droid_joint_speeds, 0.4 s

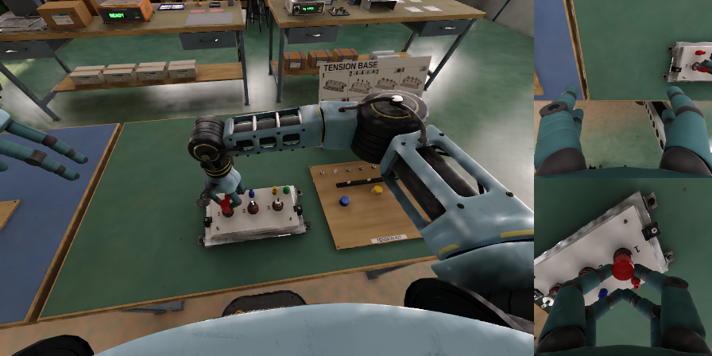R joints 89 5 -98 89 -91 82 -158, 406 64 95, 0 0 -100, 46 89 0, 19, tips 19 -17 130, 19 18 131, -19 5 126, -19 -5 126. L joints 107 80 -78 113 -75 115 -53, 378 362 310, 0 0 -100, 0 -100 0, 112, tips 19 66 131, 19 -66 131, -19 -66 131, -19 66 131. Torso joints 689. Base. Camera 126 -7 570, 57 -8 -82, -13 -99 0

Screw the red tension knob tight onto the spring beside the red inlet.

[0.00, 0.08, 0.00, 0.16, -0.03, 0.00, 1.72, 0.96, 0.000, 0.000, 0.000, 0.000, 0.001, 0.007, 0.000, 0.002, 0.003, 0.000, 0.000, 0.000, 0.00, 0.00, 0.00, 0.00, 0.00, 0.00, 0.00, 0.00, 0.000, 0.000, 0.000, 0.000, 0.000, 0.000, 0.000, 0.000, 0.000, 0.000, 0.000, 0.000, 0.000, 0.000, 0.000, 0.000]
